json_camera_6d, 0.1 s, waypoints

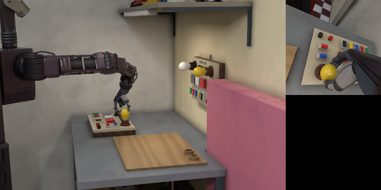R -92 80 2050, 37 93 5, -87 33 37, 38, tips 13 16 104, 20 67 105, 6 66 105, -8 34 54, -18 33 49. Base. Camera 564, -2 -98 -18
{"arm": {"position": [-0.092, 0.080, 2.050], "rotation": [-0.332, 0.179, -0.926, -0.868, 0.327, 0.374], "gripper": 0.038, "thumb": [0.013, 0.016, 0.104], "index": [0.020, 0.067, 0.105], "middle": [0.006, 0.066, 0.105], "ring": [-0.008, 0.034, 0.054], "little": [-0.018, 0.033, 0.049]}, "base": [0.000, 0.000, 0.000]}

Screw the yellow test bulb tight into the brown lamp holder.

{"arm": {"position": [-0.091, 0.082, 2.052], "rotation": [-0.670, 0.153, -0.727, -0.681, 0.264, 0.683], "gripper": 0.022, "thumb": [0.013, 0.032, 0.101], "index": [0.019, 0.056, 0.104], "middle": [0.005, 0.055, 0.103], "ring": [-0.008, 0.034, 0.051], "little": [-0.018, 0.033, 0.047]}, "base": [0.000, 0.000, 0.000]}
